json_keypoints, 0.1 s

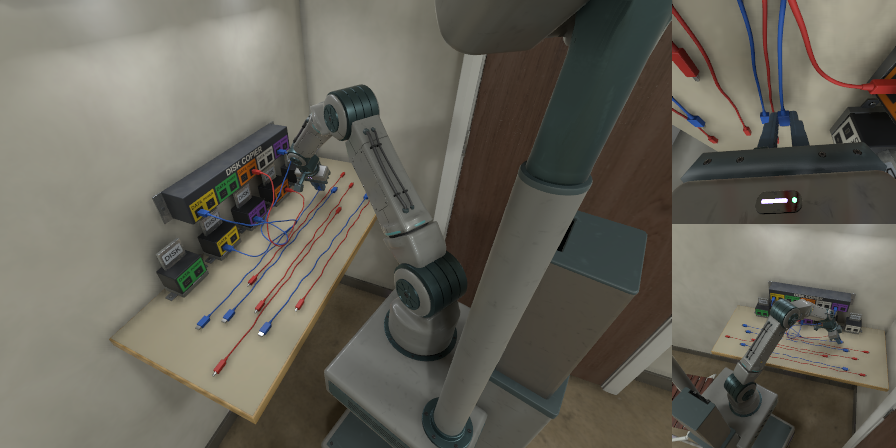R 631 -284 43, 17 -47 -87, 94 34 0, 16. Base. Camera -93 442 676, 52 -58 -62, -77 -64 -4
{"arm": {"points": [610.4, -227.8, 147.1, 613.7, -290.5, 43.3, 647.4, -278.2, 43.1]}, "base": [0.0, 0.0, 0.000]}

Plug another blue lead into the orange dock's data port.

{"arm": {"points": [586.9, -233.2, 173.0, 606.9, -290.8, 69.1, 624.4, -281.1, 69.0]}, "base": [-0.1, 0.0, 0.000]}
